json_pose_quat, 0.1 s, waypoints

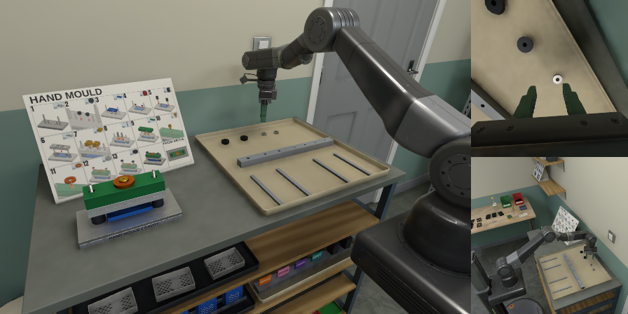R 796 -34 93, 0 1 -100, 86 -51 0, 42. Base. Camera -113 575 499, 77 -42 -48, -46 -89 3
{"arm": {"position": [0.796, -0.034, 0.093], "rotation": [0.003, -0.868, -0.496, -0.001], "gripper": 0.042}, "base": [0.000, 0.000, 0.000]}

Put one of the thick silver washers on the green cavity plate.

{"arm": {"position": [0.806, -0.054, 0.053], "rotation": [0.003, -0.865, -0.502, 0.000]}, "base": [0.000, 0.000, -0.001]}
